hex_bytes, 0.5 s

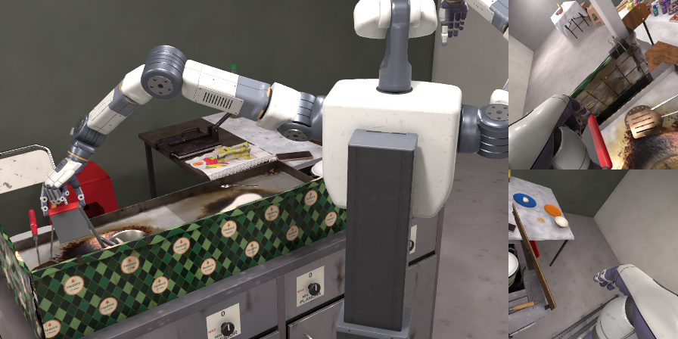R 561 436 1890, 0 100 0, 31 0 95, 96, tips 15 -12 123, 21 106 124, 4 106 125, -13 107 122, -28 104 102. L -546 766 1502, 3 100 -4, 86 -1 50, 57, tips 14 2 124, 15 -95 126, 6 -45 63, -10 -43 56, -22 -42 51. Base. Camera 1236, -2 41 91, 100 4 0

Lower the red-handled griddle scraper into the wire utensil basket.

8008008008008008000008008008008008008008008008008008008008008008005987849A77FA893752908800800800800800800800800800800800800800800800800800800
